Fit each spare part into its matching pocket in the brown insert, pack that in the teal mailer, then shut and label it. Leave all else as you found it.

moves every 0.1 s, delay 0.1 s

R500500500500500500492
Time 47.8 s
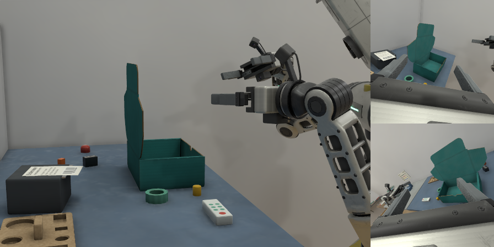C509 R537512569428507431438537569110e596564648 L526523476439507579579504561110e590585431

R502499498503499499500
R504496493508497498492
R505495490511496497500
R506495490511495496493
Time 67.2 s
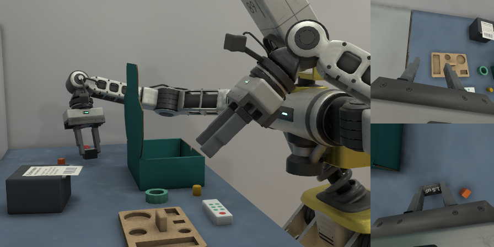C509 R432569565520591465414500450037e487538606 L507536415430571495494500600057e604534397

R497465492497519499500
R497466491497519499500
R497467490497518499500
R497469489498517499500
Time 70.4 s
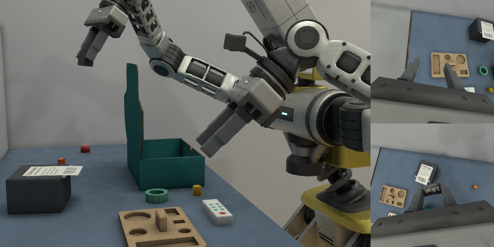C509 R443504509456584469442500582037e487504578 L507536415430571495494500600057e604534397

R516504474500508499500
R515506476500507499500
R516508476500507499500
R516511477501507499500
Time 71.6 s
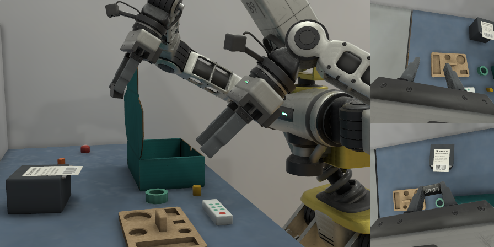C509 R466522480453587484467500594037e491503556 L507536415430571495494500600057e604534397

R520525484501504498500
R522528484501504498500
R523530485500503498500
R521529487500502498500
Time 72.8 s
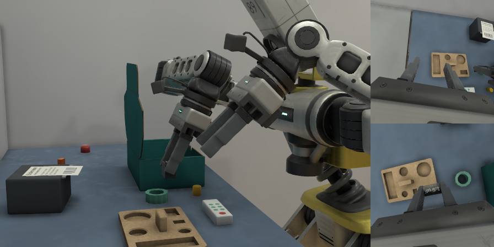C509 R494563466459591490476500597037e492519539 L507536415430571495494500600057e604534397

R521533494500499498500
R513519497
hold
hold
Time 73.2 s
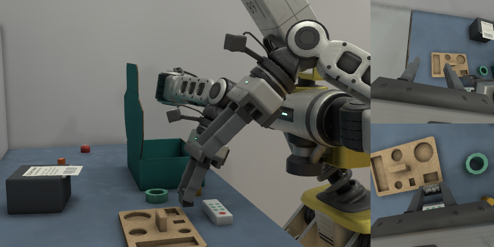C509 R500572464461591490475500597037e493523536 L507536415430571495494500600057e604534397

hold
hold
R491502498505501496500
R482505496509501492500
R482507495508500492500
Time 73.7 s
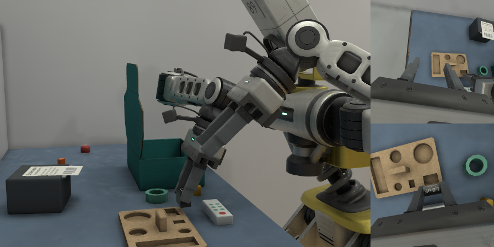C509 R496573463466594496476495597037e494524534 L507536415430571495494500600057e604534397

R487507497505500495500
R492505497503500498500
R495504496501500500500
R498503497497500503500
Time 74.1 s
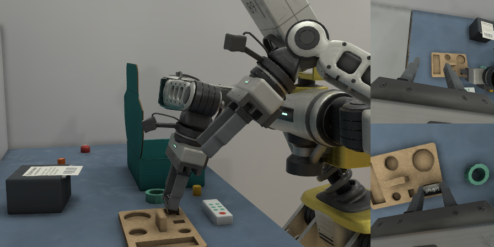C509 R492575462470596501475491597037e495526532 L507536415430571495494500600057e604534397

R500504500494500506500
R501504502492500507500
R502503502492500506500
R501502501495500504500
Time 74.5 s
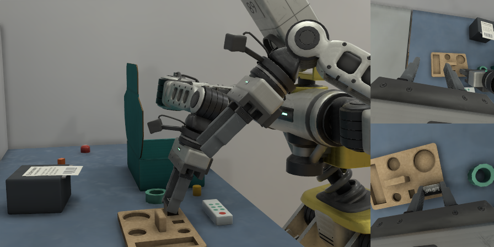C509 R492577462461592490476500597037e492526536 L507536415430571495494500600057e604534397

hold
hold
hold
R500501500
R500503501500500500511 L500501501500501500500
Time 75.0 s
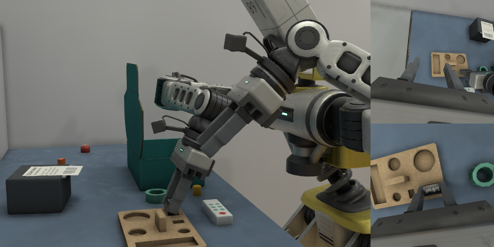C509 R492577462461591490476500597037e492526536 L507536415430571495494500600057e604534397

R500503501 L501505508500507500500
L502510516500513499503
L502512518500514498500
L502511518500514498500
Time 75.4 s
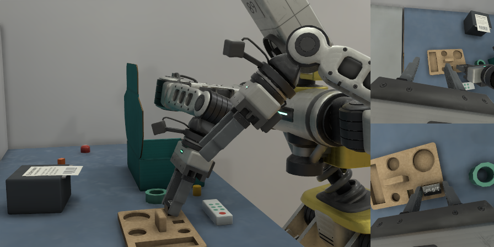C509 R492578462461591490476500597048e492526536 L507540421431572507510500599060e606534397

L502510517500513498500
R500498500 L503510517500513498500
R499488500 L502511517500513499500
R496474501 L502510516500513499500
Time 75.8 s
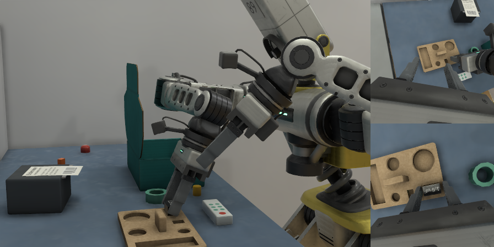C509 R492574462461591490476500597048e492525536 L508545429435574520529500596060e606534397

R488464504 L503510516500513498500
R480460508501501499500 L503510516499513498503
R474459510 L503510516499513499500
R473459511500500499500 L503510517500513499500
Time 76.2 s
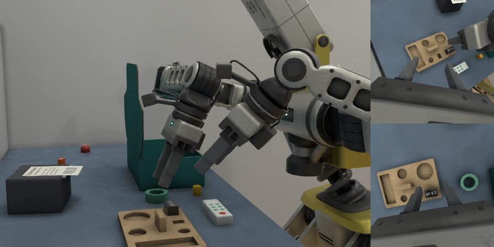C509 R485560465461592491477499597048e492518540 L509548435441575529545500589063e605535397

R476463511500499499500 L503510516500513498500
R478467510 L503511516499513498500
R478468511500498500500 L503511515499513499500
R478466513500497500500 L503510516499513499503
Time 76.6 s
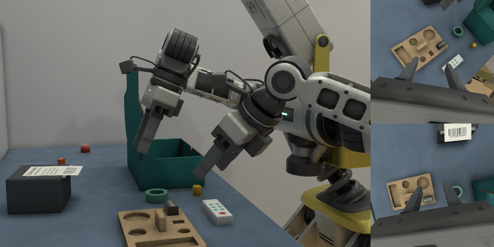C509 R475545470463592490475500597048e491511545 L511553441449577539561500579063e602536396

R479469513500497501500 L503510516499513499500
R481472511500497501500 L504510515499513499500
R482473513500497501500 L504510515499513499500
R481471516499496501500 L504510515499513498500e488502498
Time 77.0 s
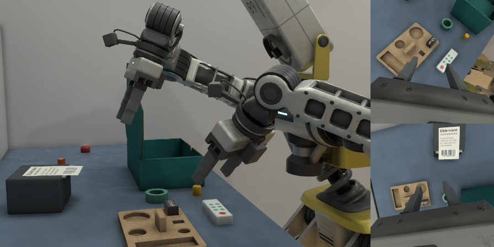C509 R467532475462592489470500595048e492506549 L512557448459578547575500566066e598538396

R481472517499495502500 L503510516498513498500e487501498
R482475517499494502500 L503510515498513499500
R484478516499494502500 L504510515499513499500
R484480516499494502500 L504511515499513499500
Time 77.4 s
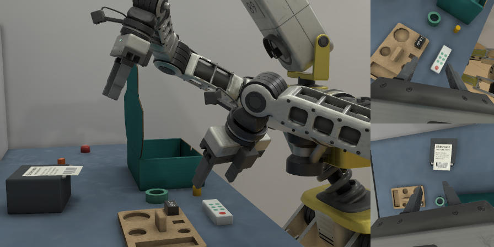C509 R459521482461591484462500593048e491502555 L514561455470580552587500550066e592539395

R484482518499494503500 L504510515499513500500
R484483520499493503500 L503510515498513500500
R485485521499492503500 L504511516498514499500
R486488520499493502500 L504512516498514499500
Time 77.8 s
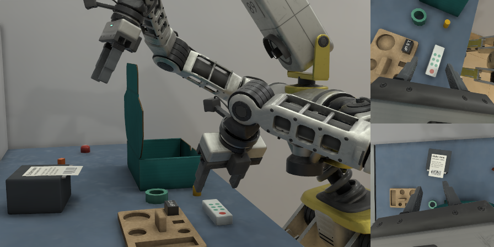C509 R452514490460589478453500588048e490501563 L515566461481581555595500532066e585541396

R491493513499496501500 L503507510499509499500
R497497505500498501500
L500500500
hold
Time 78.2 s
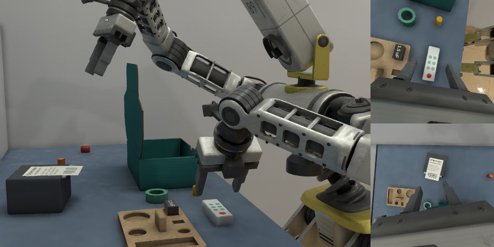C509 R450512494459588476449500586048e490501566 L516568464486582556597500524066e582543396

R499500502
R494497510499497500500
R489495519499494501500
R485496525498492502500
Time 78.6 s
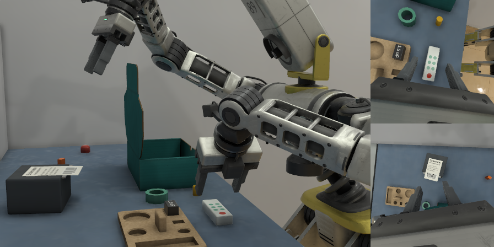C509 R447510499460588473444500583048e489502570 L516568464486582556597500524066e582543396

R486498525498492502500
R486500526499492502500
R487502526499492502500
R487505526499493502500
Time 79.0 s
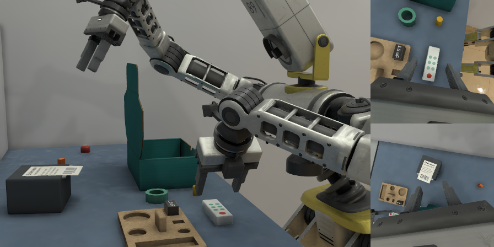C509 R442511509461586467436500577048e487505581 L516568464486582556597500524066e582543396

R487508525499494501500
R487509525499494501500
R487510524499494501500
R488511524499494501500
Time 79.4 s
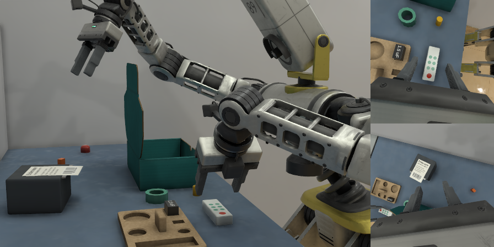C509 R436514519462585462429500571048e486510590 L516568464486582556597500524066e582543396

R489513524500494500500
R488514524500494500500
R488516524499494500500
R487518526499494500500
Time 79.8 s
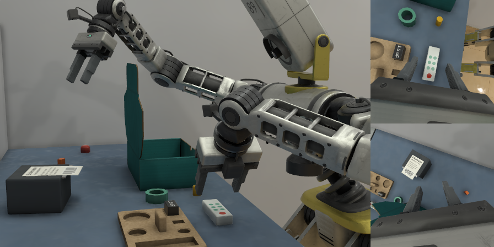C509 R431521531466584458422500563048e487516598 L516568464486582556597500524066e582543396

R487520526500494501500
R488521524500494501500
R489521523500494500500
R489521522500494500500
